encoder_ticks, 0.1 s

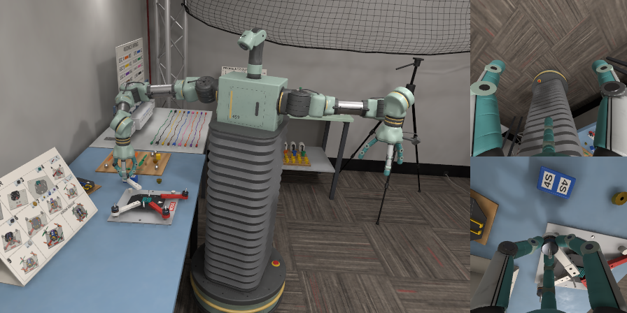R joints 57 79 -73 111 -130 93 93, 374 -447 88, 0 -1 -100, -4 100 -1, 22, tips 0 -17 146, 18 11 146, -16 10 146. L joints 93 110 -71 113 -138 143 -43, 205 579 304, 0 0 -100, 99 15 0, 142, tips 0 82 147, 71 -41 147, -71 -41 147. Torso joints 411. Base. Camera 1488 427 810, -87 -29 -41, -34 94 6
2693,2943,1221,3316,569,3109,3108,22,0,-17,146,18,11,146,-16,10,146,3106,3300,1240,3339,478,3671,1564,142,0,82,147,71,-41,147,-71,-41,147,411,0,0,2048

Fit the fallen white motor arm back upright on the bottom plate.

2669,2914,1223,3319,552,3098,3172,7,0,-2,138,-2,-1,134,4,-2,134,3109,3302,1236,3341,480,3668,1566,142,0,82,147,71,-41,147,-71,-41,147,413,0,0,2048
